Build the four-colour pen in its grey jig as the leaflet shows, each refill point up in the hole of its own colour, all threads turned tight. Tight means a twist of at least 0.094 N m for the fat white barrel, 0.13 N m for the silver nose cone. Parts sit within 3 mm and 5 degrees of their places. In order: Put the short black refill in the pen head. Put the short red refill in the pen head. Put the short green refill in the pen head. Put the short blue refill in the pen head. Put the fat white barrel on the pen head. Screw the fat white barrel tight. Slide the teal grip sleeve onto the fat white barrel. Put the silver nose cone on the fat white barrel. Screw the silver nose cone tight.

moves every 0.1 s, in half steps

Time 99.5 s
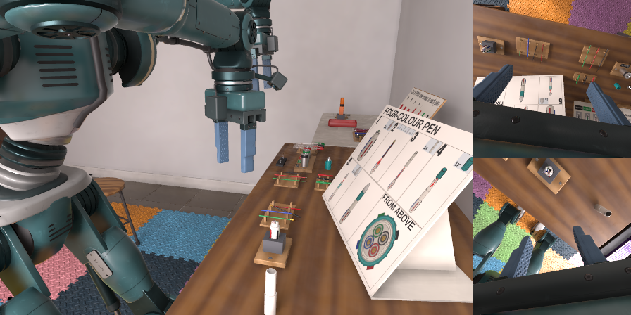C516 R499544387500600500560500420060e466483320 L517516462510599494535502594110e465457524

L542504498490512475500e491512511
L549502498489514474500e489514515
L554498497489516469500e489516515
L558494497490520464500e487518516
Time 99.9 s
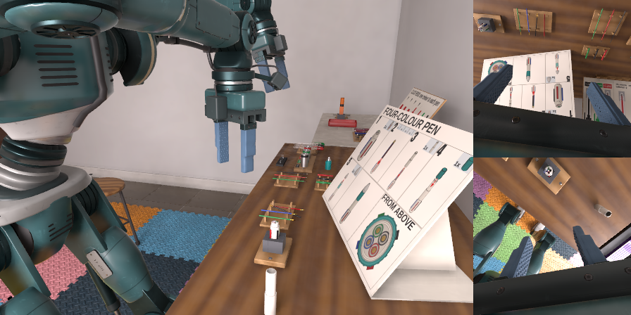C516 R499544387500600500560500420060e466483320 L528516461530594483546501589110e463460527

L560490495492524460500e487522516
L560484493492526457500e487526516
L561478490494528453500e488528518
L560472488495532447500e488530518
